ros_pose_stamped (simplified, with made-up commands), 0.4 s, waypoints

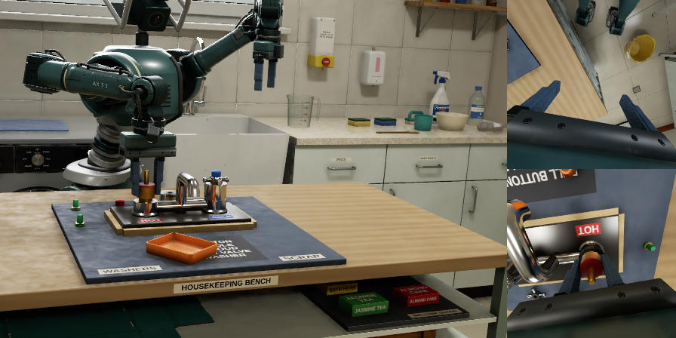R 348 -600 89, 0 0 -100, -70 -71 1, 37. L 417 -9 277, 0 0 -100, 0 100 0, 110. Base. Camera 1015 -1974 458, -29 93 -20, 95 31 6
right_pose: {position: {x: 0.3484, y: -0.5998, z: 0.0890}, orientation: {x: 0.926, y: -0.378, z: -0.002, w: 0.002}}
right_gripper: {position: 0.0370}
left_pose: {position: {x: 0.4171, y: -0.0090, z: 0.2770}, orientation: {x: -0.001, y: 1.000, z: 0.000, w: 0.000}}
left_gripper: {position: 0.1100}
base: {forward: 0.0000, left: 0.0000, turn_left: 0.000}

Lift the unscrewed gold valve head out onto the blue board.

right_pose: {position: {x: 0.3416, y: -0.5907, z: 0.1265}, orientation: {x: 0.730, y: -0.684, z: -0.005, w: -0.001}}
right_gripper: {position: 0.0271}
left_pose: {position: {x: 0.4168, y: -0.0086, z: 0.2771}, orientation: {x: -0.001, y: 1.000, z: 0.000, w: 0.000}}
base: {forward: -0.0001, left: 0.0002, turn_left: 0.000}
